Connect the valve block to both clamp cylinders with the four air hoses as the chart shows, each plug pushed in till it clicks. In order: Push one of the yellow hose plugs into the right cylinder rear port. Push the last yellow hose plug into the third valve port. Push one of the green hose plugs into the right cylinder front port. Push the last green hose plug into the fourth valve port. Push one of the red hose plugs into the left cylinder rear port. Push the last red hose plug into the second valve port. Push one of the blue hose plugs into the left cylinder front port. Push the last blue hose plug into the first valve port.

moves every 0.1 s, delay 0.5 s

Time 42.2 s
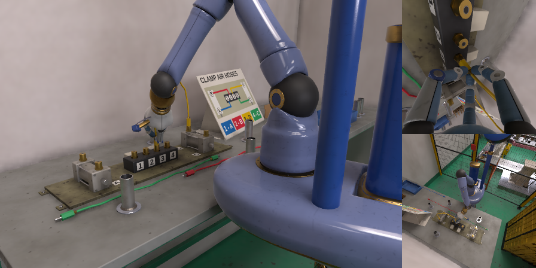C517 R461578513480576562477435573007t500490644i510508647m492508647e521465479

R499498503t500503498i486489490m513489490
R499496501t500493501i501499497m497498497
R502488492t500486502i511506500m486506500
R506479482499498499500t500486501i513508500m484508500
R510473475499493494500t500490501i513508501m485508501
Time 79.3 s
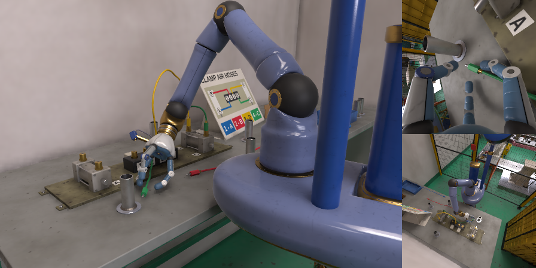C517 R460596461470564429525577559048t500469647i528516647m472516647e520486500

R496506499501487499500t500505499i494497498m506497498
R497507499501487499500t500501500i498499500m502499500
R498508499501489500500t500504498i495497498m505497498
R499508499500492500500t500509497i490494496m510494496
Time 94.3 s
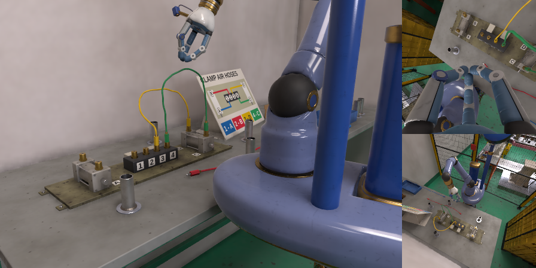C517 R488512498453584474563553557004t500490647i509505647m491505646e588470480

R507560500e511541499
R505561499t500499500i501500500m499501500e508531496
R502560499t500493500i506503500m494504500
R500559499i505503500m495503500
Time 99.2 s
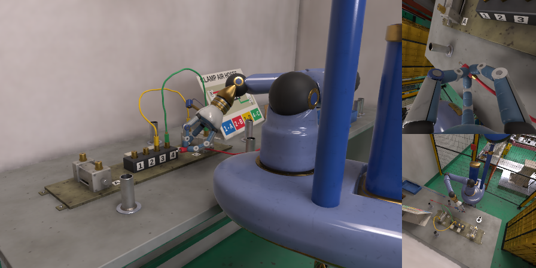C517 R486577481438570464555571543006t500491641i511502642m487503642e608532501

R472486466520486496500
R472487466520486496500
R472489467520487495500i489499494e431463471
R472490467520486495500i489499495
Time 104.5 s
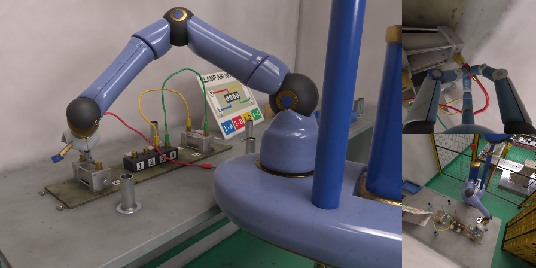C517 R409576477464555575461418542006t500492640i510505643m487503643e485492468

R499491502496503502500t500482507i512507504m492508504
R499488503493506505500t500486505i512509504m490510504
R498488503491507506500i510507503m491510503
R498490503491506506500i504503501m496505501
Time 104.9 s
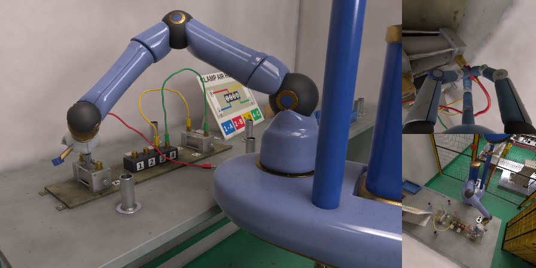C517 R409577477464555576461418541006t500493640i510506643m486504643e484494469

R499494501494504504500m499501500
R500497501
Rm501499500
Rt500503500i498498500m502498500
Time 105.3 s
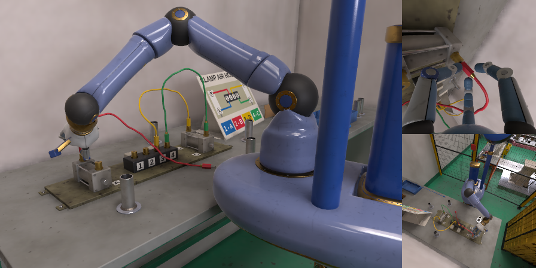C517 R409573478466559573467419549031t500476646i520512646m479511646e485492470

Rt500505500i496497500m504497500
Rt500505500i496497500m504497500
Rt500501500i495498500m504497500
Rt500499500i495498500m505498500
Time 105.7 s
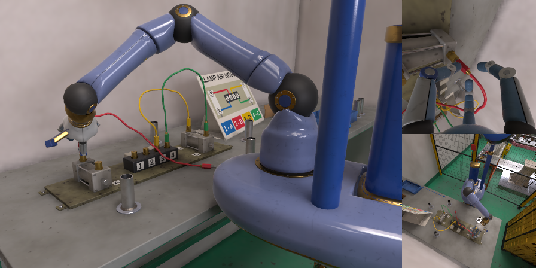C517 R408571478466562571474422556036t500475647i523513647m477514647e488490472

Ri495498500m505498500
Ri495497500m505498500
Ri495497500m505497500
Ri495497500m505497500
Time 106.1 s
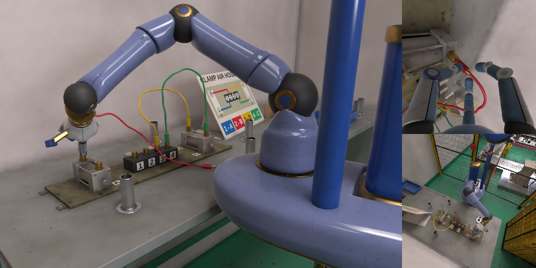C517 R408571478466562571473422556028t500478647i519511647m481511647e488490472

Ri495497500m505497500
Ri495497500m505497500
Ri495497500m501499500
R500501500t500503499i496497498m505497498
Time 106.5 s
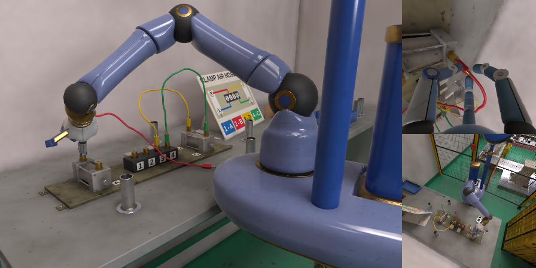C517 R408571478466562571473422556021t500477647i514508647m486509647e488490472

R500504500t500510497i489493493m513493493
R500507499t500516494i482489487m520488487
R501510499t500516492i479487484m523487484
R501512499m523486484
R501514500t500512494
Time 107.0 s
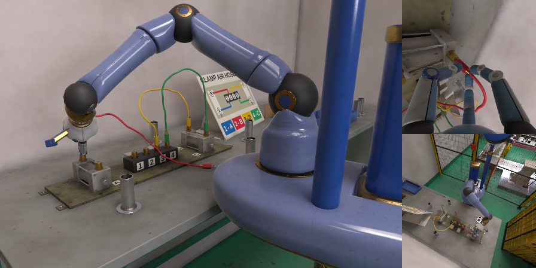C517 R408571478466562571474422556015t500477647i509505648m489506648e488490472

R500516500
R500513500t500508497
hold
hold
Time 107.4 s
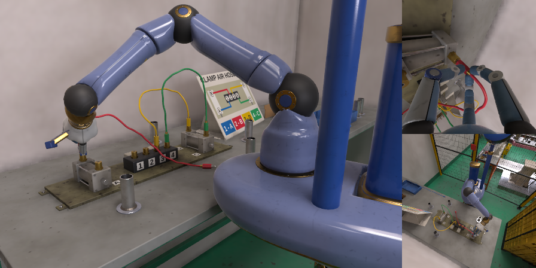C517 R409572478466562571474421556009t500484645i508506647m490507647e487491472

hold
R499505503
R498501504m522483485
R498499504t500500499i486488490m514488490
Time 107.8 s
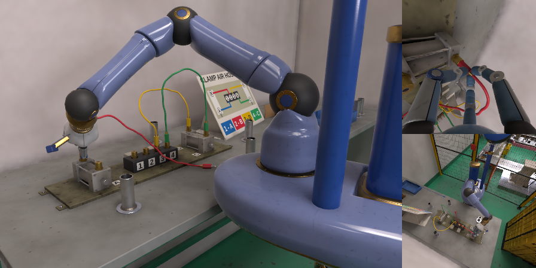C517 R409574477466561571474421555008t500490642i509509647m491510647e486492471

R499497502t500492502i502499497m499498496
R504490493t500487503i513506499m488505499e503495499
R510483483500498501500t500487504i515509500m486507500e507488497
R515478477498491506500m487508501e520475503
R518478478495483511500t500497501i506504501m494504501e534466511
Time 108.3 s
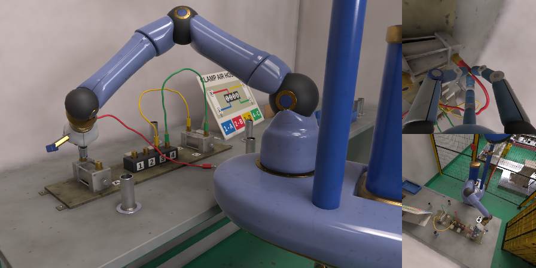C517 R409574477466562571474421556008t500489643i509507647m490509647e487491471

R521481482493478512500m499501500e543465517
R522485485492476510500e547469519
R521488487492475506500e550473520
R522490489492473503500
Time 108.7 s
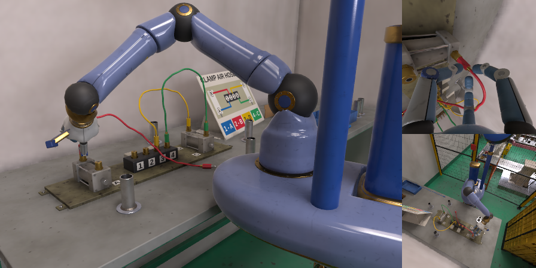C517 R411569474465562570473422556027t500476646i517510646m482510646e489489471

R523492491492473499500
R523494493493473495500
R522496494494473491500
R521497495494475489500
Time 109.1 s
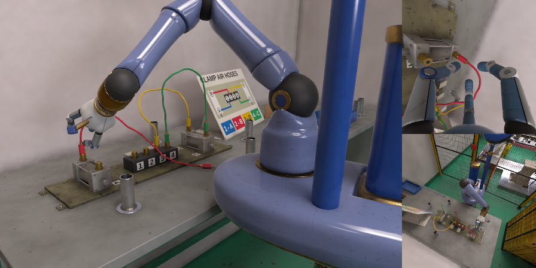C517 R418561465438560551469422554038t500473647i523514646m477514646e505475477

R517499495495479488500
R512499496496483489500
R509495497497485491500e493480439
R512492497498485488500e494490459
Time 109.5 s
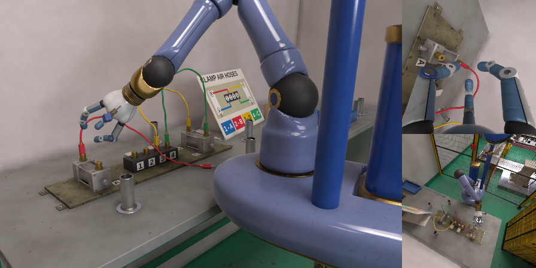C517 R427558460425564517449428547038t500473647i523514647m477513646e527466482

R518497497498484482500e492497478
R520500498500484477500
R521501498501485475500
R521501499502487474500
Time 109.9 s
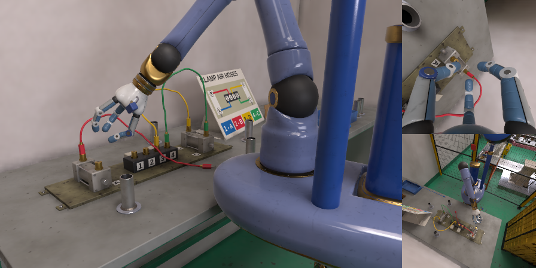C517 R435559457436576491426441532038t500473647i523514647m477513646e534455465

R520502499503488474500
R520503499504489473500
R520504500505491472500
R521505501506493472500
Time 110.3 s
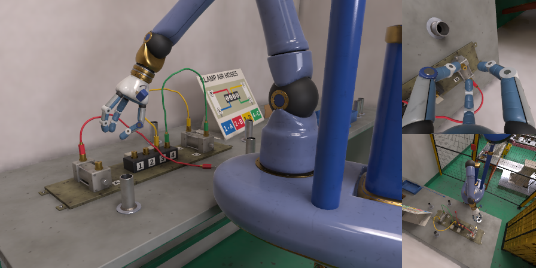C517 R443557455459588477409461514038t500473647i523514647m477513646e531452453

R521505501507494472500
R522505502507496473500
R523507504508497473500
R525508506509497473500
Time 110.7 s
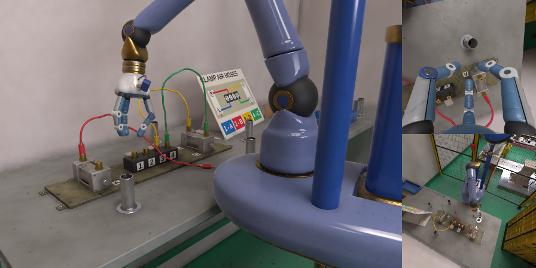C517 R453558454498597476400497496038t500473647i523514647m477513646e523455455

R526509509510498473500
R528511516509499476500
R530513524508500480500
R530514536505500487500
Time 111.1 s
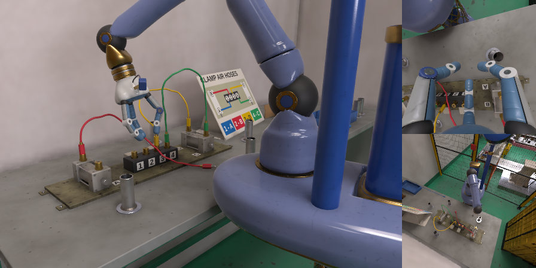C517 R464559456537592486407536490038t500473647i523514647m477513646e511461456

R526516547
R521519555
R514522557501499500500t500499500i501500500m499500500
R509526555t500493500i506503500m494503500
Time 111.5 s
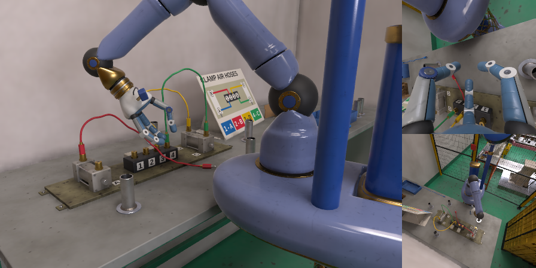C517 R476562460568573498427568495038t500473647i523514647m477513646e500470457

R508532553
R509535542m495503500
R509536528
R508530515
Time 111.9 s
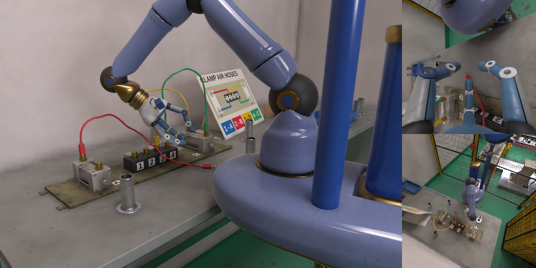C517 R487568479576564500436576499038t500473647i523514647m477513646e498473464

R506522507
R503513503
R502507501
hold
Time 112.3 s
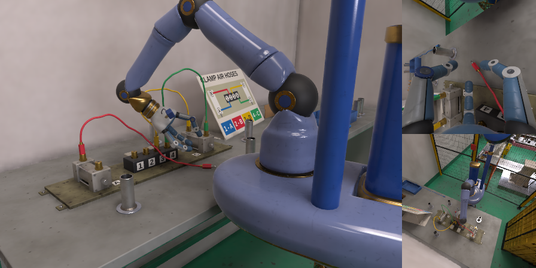C517 R492580500577564501436577499050t500467647i528516647m472516646e495483475

hold
hold
R505504500t500505500i497498500m503498500
R510509501t500506500i496498500m504498500
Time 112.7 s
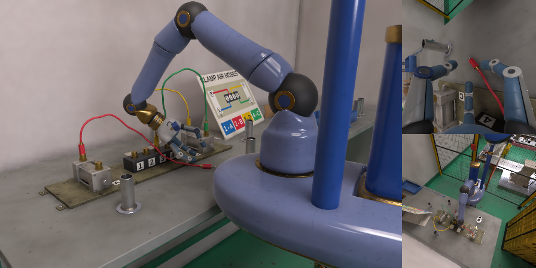C517 R494590504577564501436577498051t500466647i529517647m471517646e493488478

R513514501500499500500i496498500m504498500
R514518501500498500500t500505500i496498500m504498500
R512519501i496497500m504498500
R508517501t500502499i498499499m502499499
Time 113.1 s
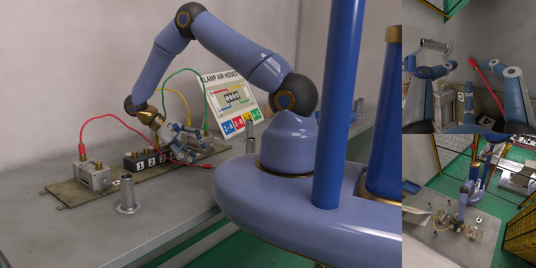C517 R495591504577564502436577498051t500466647i529517647m471517646e493488478

R504513501t500507497i492495497m508496497
R502511500t500502499i498501500m501501500
R502511500t500506498i493500499m506501499
R501511500t500506498i492501499m507502499
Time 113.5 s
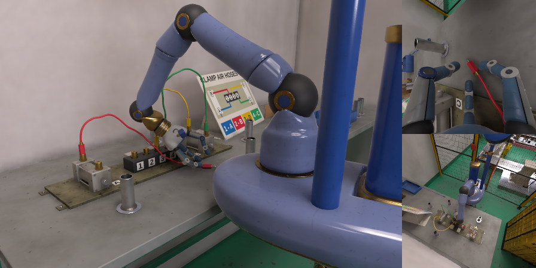C517 R499596505577564503436577497041t500473647i525515647m475514646e493490480

Rt500511496i488500496m512500496
R501508501t500511496i488501496m512501496
Ri488502497m512502497
R501506501t500510496i489502497
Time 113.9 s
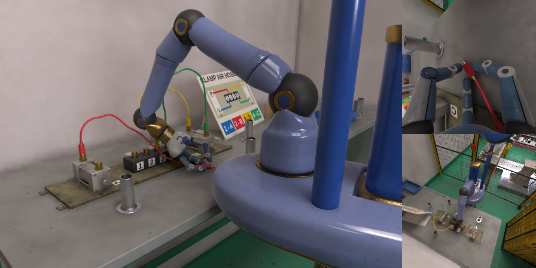C517 R502601505577564503436577497025t500478645i519505643m481505643e492493481

R501500501t500507498i493504499m507505499e502501504
R501493500i493504499
R501486500i492502498m507503498
R500483500i490498496m509498496
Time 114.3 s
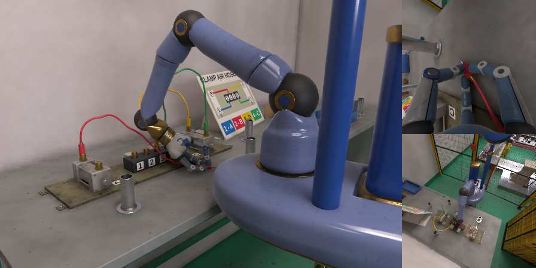C517 R502603505576565504435576498014t500483644i514500641m486500641e491493481

R500488500t500499500i494501498m506500498
Rt500503500i495499499m505499499
R500500500500500500500t500505499i495498499m505498499
Ri495498498m505498498
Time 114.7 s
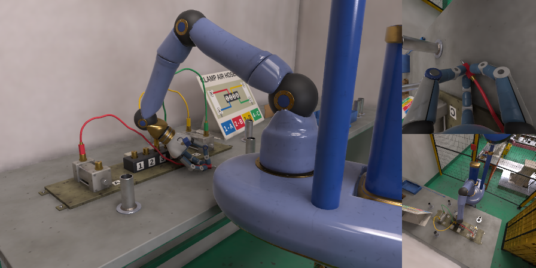C517 R502602505576565503435576497012t500487643i514503643m486503643e492493482

Rt500505498i494497497m506497497
Rt500506498i493497497m506497497
hold
Rt500493504i508505505m492505505
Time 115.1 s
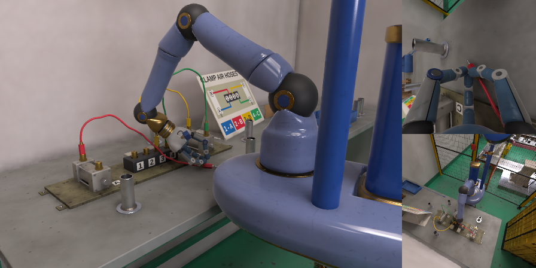C517 R502597505576565503436576497002t500489642i507503641m493504641e494489481

Rt500498504i504502505m496503505
Ri503502504
Rt500503501i499499502m501500502
Rt500505500i496498501m503498501
Rt500495500i503502500m498501500
Rt500488500i508505500m492504500
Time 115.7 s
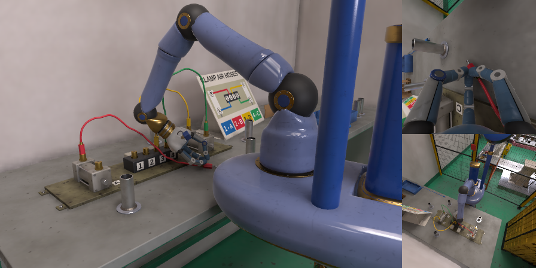C517 R502597505576565503435576497004t500490644i508505644m491505643e494489481

Rt500482500i514508500m487507500
Rt500483500i515509500m486508500
Ri511506500
Rm494504500
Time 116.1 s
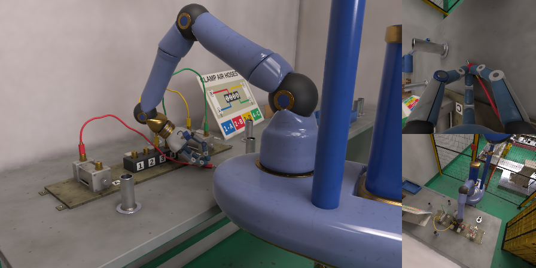C517 R502597505576565503435576497003t500492647i509505647m490506647e494489481

hold
hold
hold
R498499500
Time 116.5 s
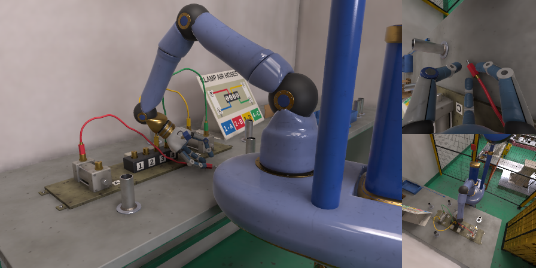C517 R502597505576565503435576497036t500473647i522513647m478512647e494489481

R497498500
R498498500
hold
hold
R501500500t500501500i499500500
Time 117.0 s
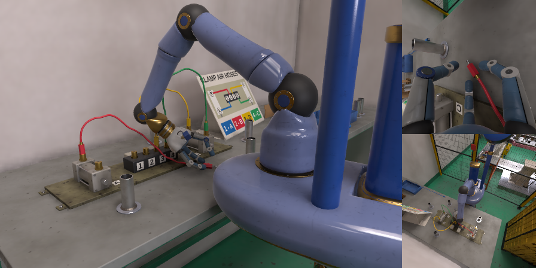C517 R502597505576565503435576497044t500470647i526515647m474515647e494489481

R502503501500501501500t500505500i495497500m504497500
R504506502500502503500
R504509502500503503500t500501500i498499500m501499500
R504510501500503503500t500505498i493496497m507496497
R502509500500502502500t500501500i499500500m502499500
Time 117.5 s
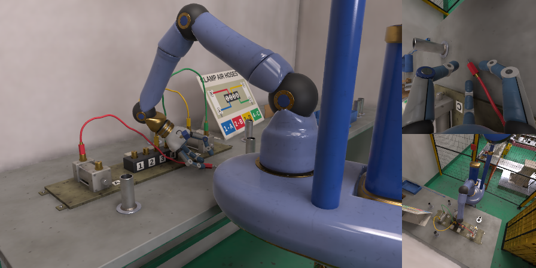C517 R501596505576565503435576497044t500470647i526515647m474515647e494489480

R501507500m501501501
R501508500t500499501i503504502m498504502
R501509500i503506503m498506503
R502508500i504508503m496508503
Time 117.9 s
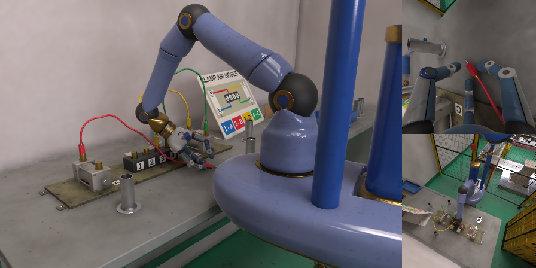C517 R502599506574567501433574499036t500474647i522513647m477513647e495490482

R503507500i506510504m495510504
Ri507512505m494512505
Ri507513505m494514505
Ri508515506m493515506
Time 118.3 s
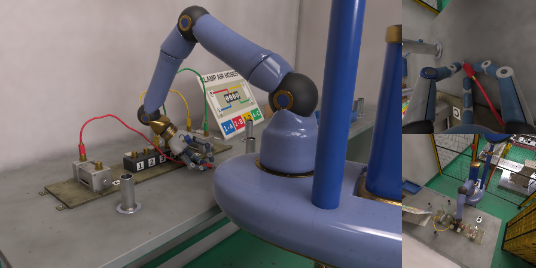C517 R502601506573568500432573500027t500475647i519506644m481506644e494491483

Ri509516506m493517506
Rt500503500i502513505m499513505
Rt500505500i497507503m503507503
Rt500505500i497505502m504505502
Rt500505500i496505502m505505502
Rt500505500i496505502m505505502
Rt500501500i500508502m501508502
Rt500506497i494504499m507504498
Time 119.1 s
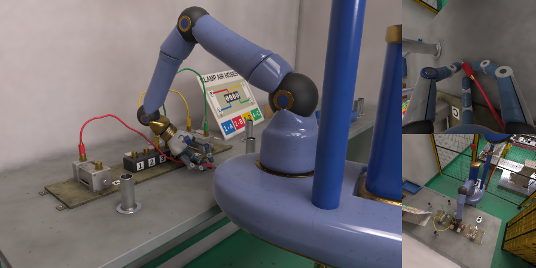C517 R502601506573568500432573500026t500476647i519504644m481504645e494491483

Rt500511494i487500495m513500494
R502504500t500515492i483498492m518498491
R502499500t500513493m516498492
R501492500t500512494
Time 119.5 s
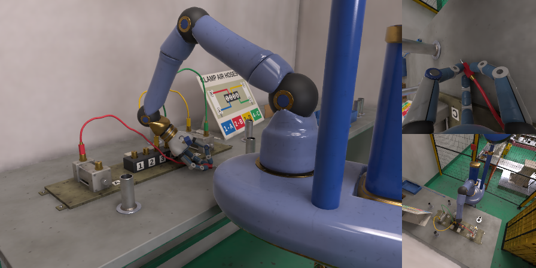C517 R502602506573568500432573500017t500481647i515501645m485501645e494491483

R501486500t500508496i484496492m516497492
R500484500t500501500i485496492
R500489500t500500501i484496492m515497492
hold
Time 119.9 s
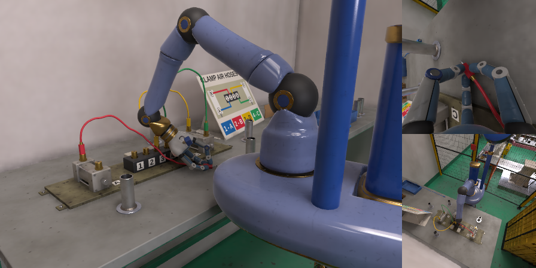C517 R503602506573568500432573500014t500483646i514501644m487500644e494491483

Rm516497492
Ri484497491
R500498500
R499489500502500500500m516497491
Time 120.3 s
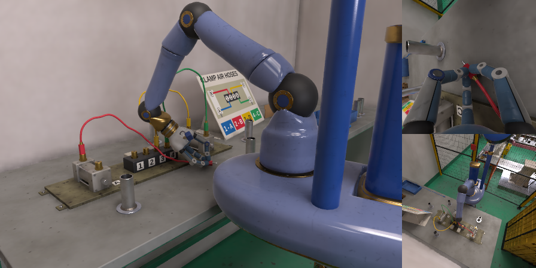C517 R503597505573568500432573500005t500491642i512501643m489501643e496488482

R499480499506501501500i483497490
R498476498514502502500m517498491
R496476497522504503500t500499500
R494478495525505504500
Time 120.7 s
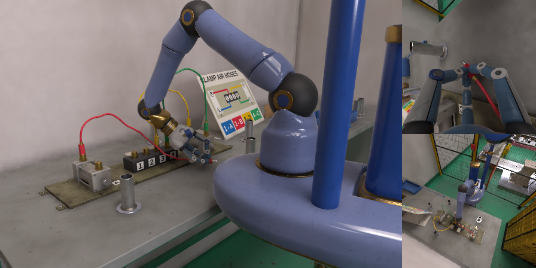C517 R503596505573568500432573500006t500491643i512501644m489501643e496487481

R495481495526505506500
R495483495525505508500t500500501
R493485495524504510500t500500501i482497490m518498490
R492486494523504512500
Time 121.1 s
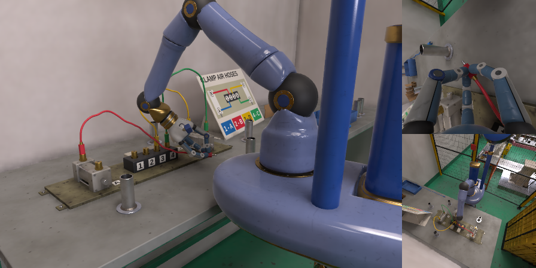C517 R502590505572569506431572508006t500491643i512501644m489501644e498481477

R492487494522505514500
R492488494521505515500t500499500
R491489493520505517500i482498489
R491490493518505519500m518499490
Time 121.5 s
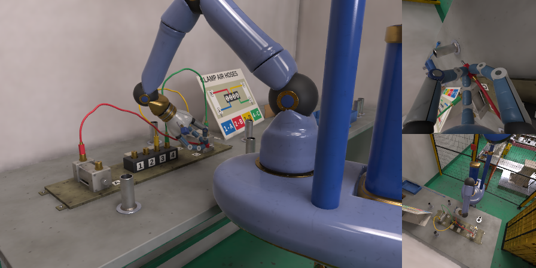C517 R500581504567569527427556538006t500490643i512501643m489501644e499472464

R490490493516505520500i481498489
R490491494515505521500
R489492493514505522500
R489493493512505523500m519499490
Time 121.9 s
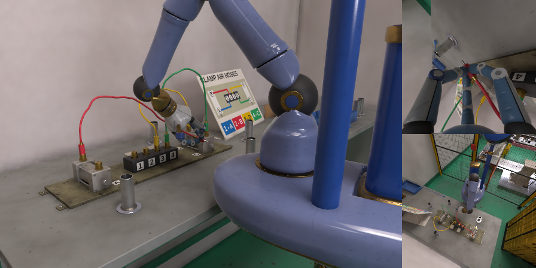C517 R496576502556569546422525557006t500490643i512501644m489501644e503466453

R489493493510505524500
R489493493508505525500
R488493492506505526500
R487494492504505526500
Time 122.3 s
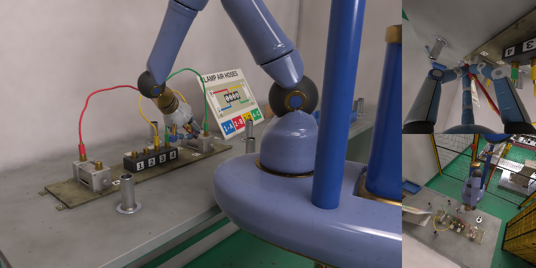C517 R491572500539570560424487564007t500490643i512501643m489501643e509460444

R485495492502505526500
R484495492500506526500
R481494492498505525500
R470493490497504520500i480498488m519500489
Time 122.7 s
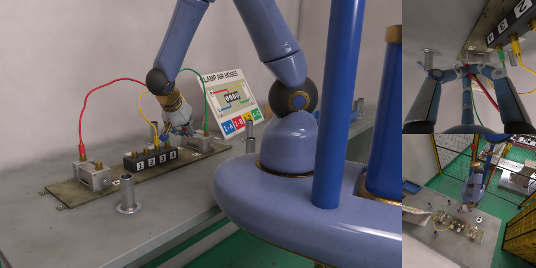C517 R486569497519570569440452564007t500490643i512501643m489501643e515456439

R460494491498502513500
R452499502499501506500m519500490
R453504516i481499489e468515507
R465512526
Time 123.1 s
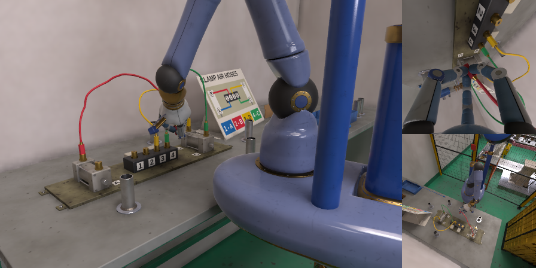C517 R479567494497570571468432566006t500490643i512501643m489501643e522454437

R481518528
R492517520i480498488
R497514512m519499489
R500509506
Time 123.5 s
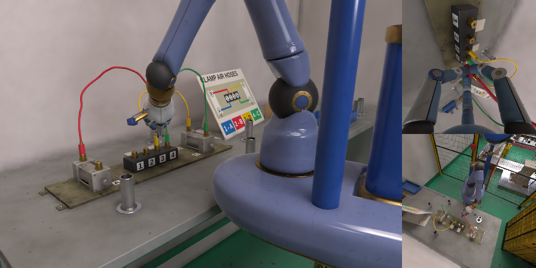C517 R463565491486570570485429569007t500490643i512502643m489501643e519455436

R500504503i481498489
hold
hold
hold
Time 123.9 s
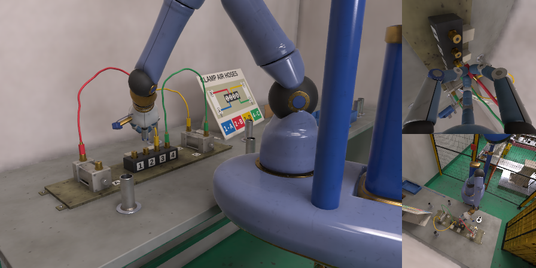C517 R452571501486571569485429569007t500490643i512502643m489502643e507461440

hold
Ri481497489
hold
hold
